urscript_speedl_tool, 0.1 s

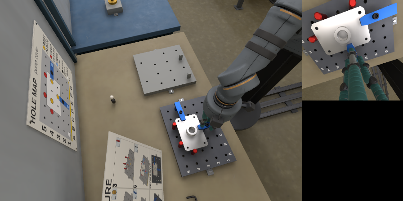R 192 660 247, -1 100 -1, -62 0 78, 24. Base. Camera 1606, -4 88 47, 100 4 0

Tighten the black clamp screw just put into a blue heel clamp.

speedl(in_tool([0.000, 0.000, 0.000, 0.01, 0.00, -2.14]), a=5)
rq_move(206)
set_base([0.000, 0.000, 0.00])
